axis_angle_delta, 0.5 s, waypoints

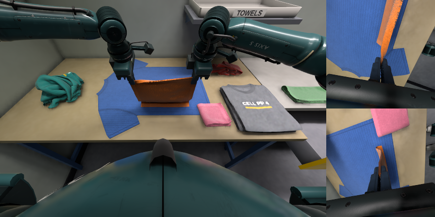R 499 -125 1020, 26 0 -97, -97 0 -26, 3. L 498 125 1019, 26 0 -97, -97 0 -26, 4. Base. Head 0 50. Camera 106 0 1309, 64 0 -77, 0 -100 0

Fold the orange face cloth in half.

right position: -4.2 0.0 -3.1; rotation: -0.05 1.00 -0.01 5.9; gripper: 0.0
left position: -4.3 0.0 -3.1; rotation: -0.01 1.00 0.00 6.1; gripper: 0.0
base: 0.0 0.0 0.0
